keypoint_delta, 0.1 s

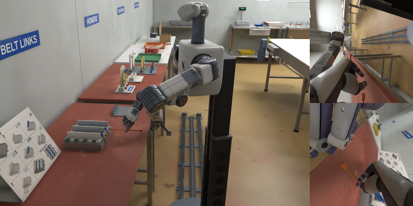R -166 797 1632, -47 88 9, -19 0 -98, 0, tips 15 39 125, 16 54 126, 7 44 68, -10 41 61, -22 40 55. L -24 798 1626, -56 73 39, -56 0 -83, 5, tips 15 -33 124, 15 -61 125, 6 -43 74, -10 -40 66, -21 -39 59. Base. Camera 848, 0 36 93, 100 0 0

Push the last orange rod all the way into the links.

R500500500501500504499500495t501507498i501493498m500500500r500500500l500500500 L498499501497501495502501503t499501500i500500500m500500500r500500500l500500501 B500500500
